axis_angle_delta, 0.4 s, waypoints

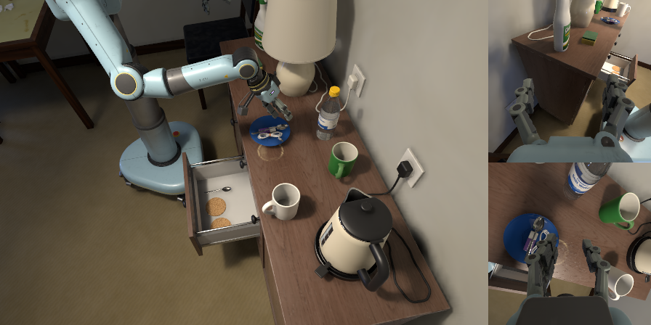R 549 -492 937, 47 -9 -88, 42 -85 31, 44. L 448 344 872, 45 -84 -31, -87 -48 5, 104. Camera 342 -1164 1661, 6 58 -81, 98 -18 -6

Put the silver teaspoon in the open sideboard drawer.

right position: 1.0 7.1 -7.3; rotation: 0.40 0.25 -0.88 25.0; gripper: 3.6
left position: 0.0 0.0 0.0; rotation: -0.79 -0.49 -0.38 0.1
